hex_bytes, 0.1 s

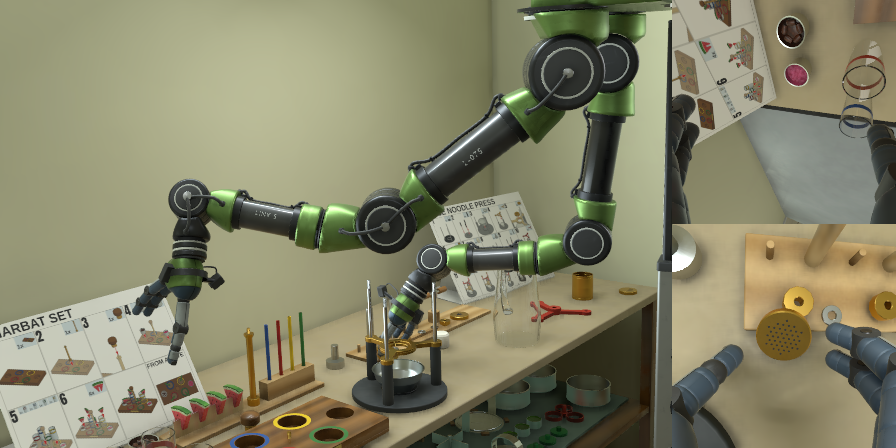R 100 692 1949, -28 87 42, 61 -18 77, 63, tips 0 -41 145, 12 40 147, -12 40 146. L -338 469 1437, -48 87 9, 49 35 -80, 126, tips 0 75 145, 12 -74 147, -12 -74 147. Base. Camera 744, -1 20 98, 100 5 0

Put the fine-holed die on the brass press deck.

8028018448008008007F5800800800800800800800800800800800800800800800000800800800800800800800800800800800800
